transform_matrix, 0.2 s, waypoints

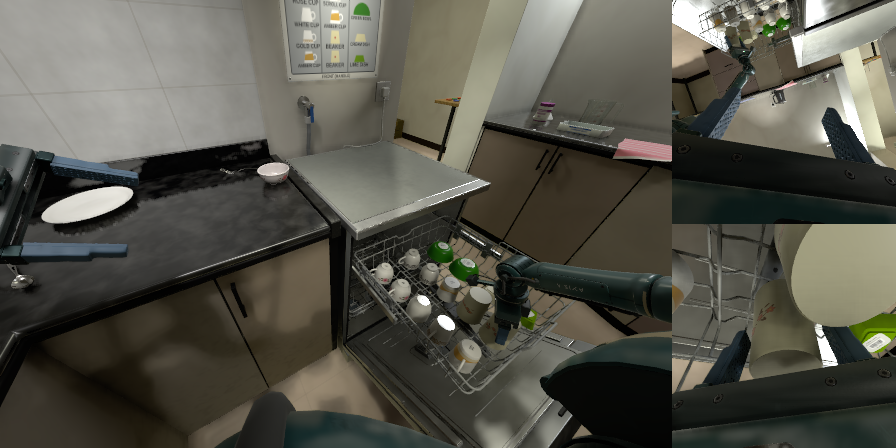R 322 -549 616, -16 -15 -98, 71 -70 0, 80. L 406 184 1067, 25 -87 -43, 87 0 49, 92. Base. Head -14 37. Camera 114 -21 1223, 78 -19 -60, -24 -97 0
right matrix: 0.683 0.713 -0.158 0.322 0.696 -0.701 -0.153 -0.549 -0.220 -0.005 -0.976 0.616; gripper: 0.080
left matrix: 0.425 0.871 0.246 0.406 0.500 0.001 -0.866 0.184 -0.755 0.491 -0.435 1.067; gripper: 0.092
base: 0.000 0.000 0.000
head: -0.245 0.645

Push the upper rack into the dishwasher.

right matrix: 0.686 0.710 -0.160 0.327 0.695 -0.704 -0.145 -0.543 -0.216 -0.012 -0.976 0.649
left matrix: 0.430 0.871 0.238 0.406 0.501 -0.011 -0.865 0.184 -0.751 0.492 -0.441 1.067
head: -0.242 0.645
